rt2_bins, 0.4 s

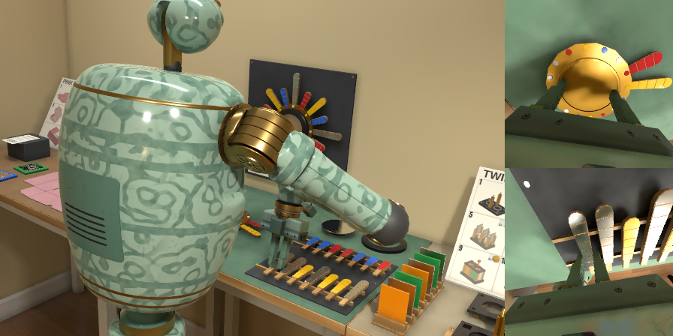R 292 -150 24, -26 0 -97, 2 -100 0, 17. L 443 142 28, 0 0 -100, -46 -89 0, 81. Base. Camera -728 -812 667, 76 56 -31, 60 -80 5

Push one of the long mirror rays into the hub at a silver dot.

0 129 129 140 128 127 126 255 128 128 128 128 128 128 53 128 128 128
